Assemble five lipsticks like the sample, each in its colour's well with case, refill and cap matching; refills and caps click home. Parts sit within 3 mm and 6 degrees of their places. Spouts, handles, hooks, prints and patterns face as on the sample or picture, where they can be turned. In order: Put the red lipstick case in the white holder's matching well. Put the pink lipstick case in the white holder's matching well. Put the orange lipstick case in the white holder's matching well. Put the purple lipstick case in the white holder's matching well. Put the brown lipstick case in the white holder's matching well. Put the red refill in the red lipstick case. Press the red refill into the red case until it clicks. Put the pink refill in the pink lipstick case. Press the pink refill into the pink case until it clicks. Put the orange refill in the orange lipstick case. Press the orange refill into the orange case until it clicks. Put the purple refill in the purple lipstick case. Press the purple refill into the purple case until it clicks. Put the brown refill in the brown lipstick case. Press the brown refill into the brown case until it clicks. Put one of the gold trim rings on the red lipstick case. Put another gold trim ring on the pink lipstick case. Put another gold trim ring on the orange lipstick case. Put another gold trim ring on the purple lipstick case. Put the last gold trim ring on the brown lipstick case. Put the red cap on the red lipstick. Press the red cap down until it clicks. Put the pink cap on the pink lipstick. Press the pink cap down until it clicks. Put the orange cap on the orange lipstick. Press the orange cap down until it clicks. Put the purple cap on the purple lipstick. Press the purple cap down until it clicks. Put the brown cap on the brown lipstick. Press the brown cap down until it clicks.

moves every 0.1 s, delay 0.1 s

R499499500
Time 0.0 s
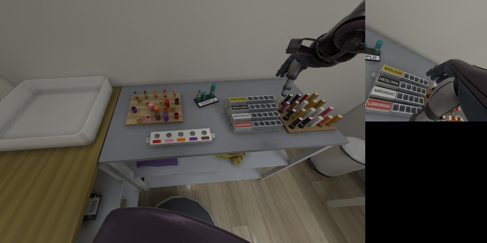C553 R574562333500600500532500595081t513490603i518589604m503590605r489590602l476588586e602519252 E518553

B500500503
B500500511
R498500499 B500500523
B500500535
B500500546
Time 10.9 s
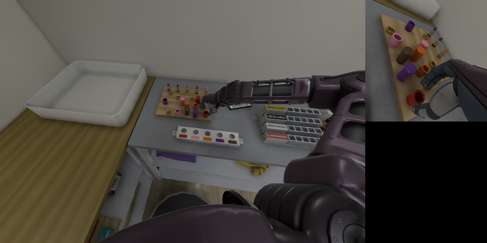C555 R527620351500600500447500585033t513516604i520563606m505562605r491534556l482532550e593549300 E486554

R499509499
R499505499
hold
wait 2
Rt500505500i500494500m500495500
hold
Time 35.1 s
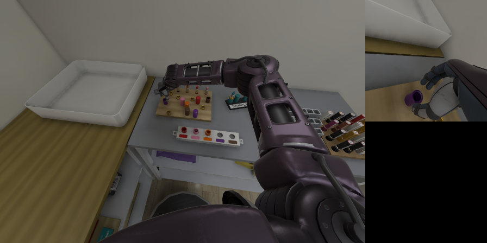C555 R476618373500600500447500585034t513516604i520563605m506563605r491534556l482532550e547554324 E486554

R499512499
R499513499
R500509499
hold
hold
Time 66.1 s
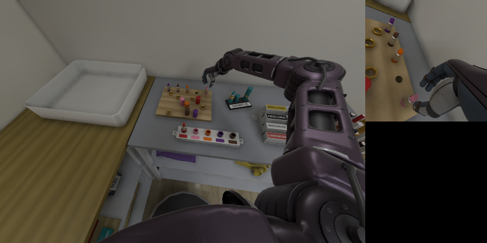C555 R532612391500600500447500585026t513520605i520558605m505559605r492534555l482533550e575552315 E486554

hold
hold
R499498498
hold
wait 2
R500504499
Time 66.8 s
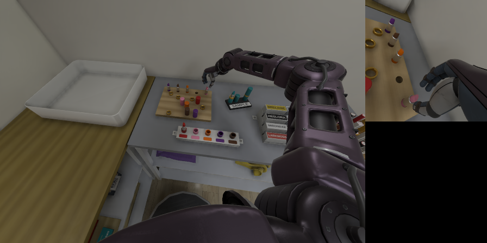C555 R532612391500600500447500585026t513520605i520558605m505559605r492534555l482533550e575552314 E486554

R500509498
R499516498
R499521499
R499519499e496508502
R499514499e497505501
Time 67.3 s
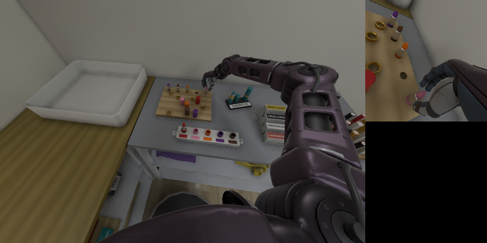C555 R532619391500600500447500585026t513520605i520558605m505559605r492534555l482533550e575555315 E486554

R499506499e498502501
hold
hold
hold
Rt500506500i500495500m500495500
hold
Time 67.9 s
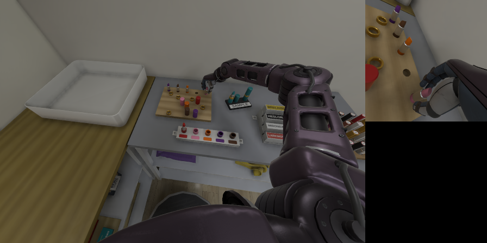C555 R532622391500600500447500585026t513520605i520558605m505558605r492534555l482533550e574556315 E486554

Rt500506500i500495500m500495500
Rt500505500i500495500m500495500
Rt500505500i500495500m500495500
Rt500505500i500494500m500495500
Rt500503499i500498499m500499499
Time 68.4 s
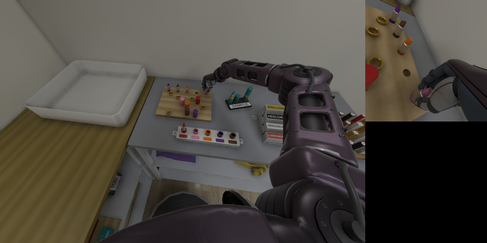C555 R532622391500600500447500585011t513527605i520551606m505551606r492534555l482533550e574556315 E486554

Rt501509497i499496498m500497498r500500499l500500499
Rt501515494i499494497m500494497r500500497l500500498
Rt501516494i499493497m500493497
R499498499i498492498l500500498
R499494499m499492497r500500498l500500498
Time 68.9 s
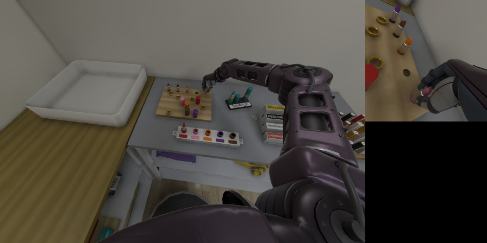C555 R532622391500600500447500585009t513529604i521550605m506551605r492534553l482533548e574556315 E486554

R499488497i498492497r500500498
R497479490500498500500t502514495r500500498l501500498
R494474480500496500500
R490474466500492500500r500500498l500501498
R487478455500490500500
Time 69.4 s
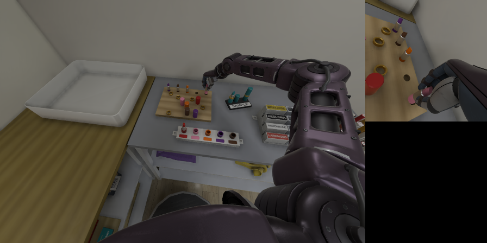C555 R531614386500600501444500583009t513529604i520550605m505550605r492533550l483533545e577552313 E486554

R485483449500488500500e525488481
R484487447499488500500m500493497r500501498l500501498e522489481
R483491446499487500500
R483493446499487500500
R484495445499487500500
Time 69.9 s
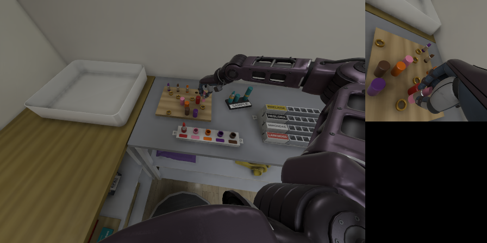C555 R524606362500600501429500570009t513529604i520550605m505550605r492534548l482535543e589546304 E486554

R484498446499488500500t501514495r499501500
R483502445499487500500
R484505447499487500500
R486510453499489500500
R488514461499491500500e504503497
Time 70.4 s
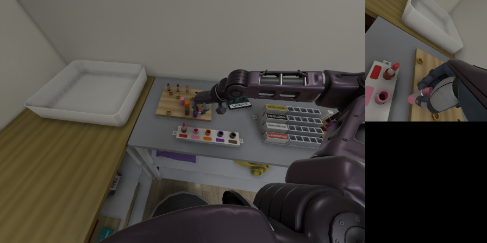C555 R516606336500600501416500554009t513529604i520550605m505550605r491535547l482535543e595547298 E486554

R491515474499494500500
R495512487
R498508495500499500500
hold
hold
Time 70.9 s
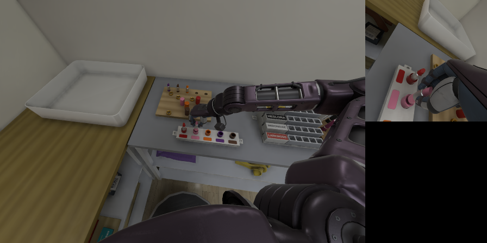C555 R514613327500600500412500548009t513529604i520550605m505550605r491535547l482535543e595550298 E486554

hold
hold
R499500500
R499500501
hold
R499500500
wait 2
R499500499501500501500
R500501498502500502500
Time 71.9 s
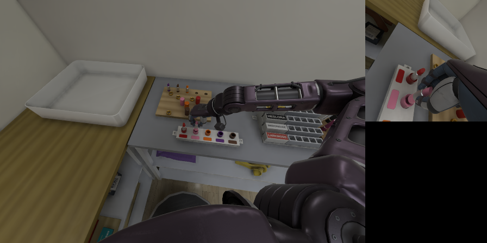C555 R514613327500600500412500548009t513529604i520550605m505550605r491535547l482535543e595550298 E486554

R500502498502500502500
R500504499
R499506499
R499507500
R499506499
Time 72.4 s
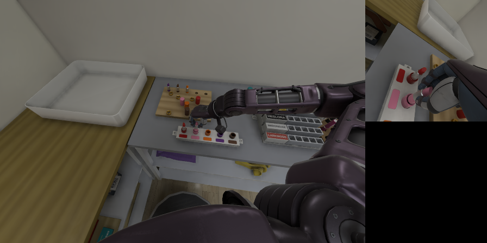C555 R514614327498600502412497548009t513529604i520550605m505550605r491535547l482535543e596551297 E486554

R499506499
R499506499
R499506500
R499506500
R499506499
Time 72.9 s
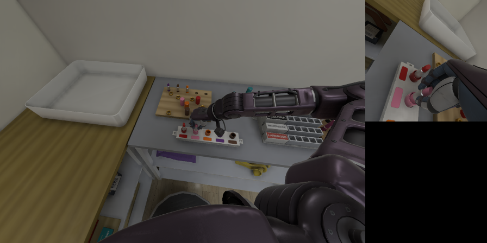C555 R514618327498600502412497548009t513529604i520550605m505550605r491535547l482535543e596553297 E486554

R500504499
hold
hold
hold
Rt500509497i499495498m500495497
Rt500502500i500499500m500499500
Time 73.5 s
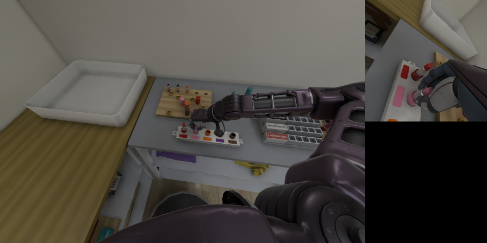C555 R514619327498600502412497548009t513529604i520550605m505550605r491535547l482535543e596553298 E486554

Rt500499500i500502500m500502500
Rt500497500i500503500m500503500
hold
hold
Rm500501500r500500501l500500501
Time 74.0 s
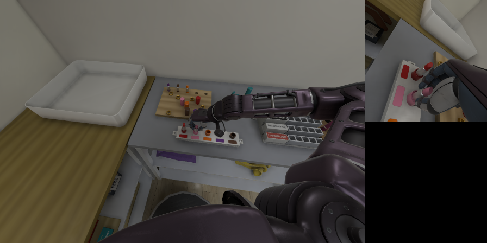C555 R514619327498600502412497548014t513526604i520553605m505553605r491535547l482535543e596553297 E486554

R498496500499500499500i500501500r500500503l501498502
R498493500498500498500r500499503l500498504
R498491500r500499506l500499503
R499493499499500499500r500499504
R499496499r500500504l500500503
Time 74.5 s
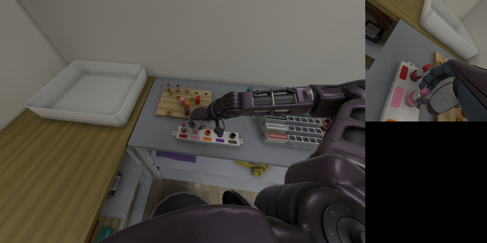C555 R514617327500600501412499548016t513525604i520554605m505554605r491534551l482533546e595552298 E486554

Rl500500502
R499499500
Rl501500501
Rt500502500i500498500m500498500l501500502
Rt500505500i500496500m501495500
Ri500496500
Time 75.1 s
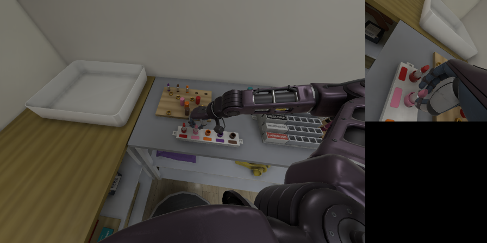C555 R514616327500600500412500548015t513525604i520554605m505553605r491534555l482533549e595551298 E486554

R499500500t500504500i500495500m500495500
Rt500499500i500495500m499500500
Ri500495500
Rt500506498i499499499m500497499
Rt501514496i499497498m500494498r500500498l500500498
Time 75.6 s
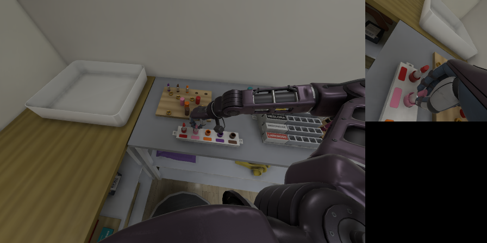C555 R514616327500600500412500548009t512527605i521547606m505549605r491534555l482533550e595551298 E486554

Rt502513496
Rt501510497r500500497l501500498
Rt501511496i498494498m500493496l501500498
Rt501512496m500492496r500500498
Rr500500498l500500498
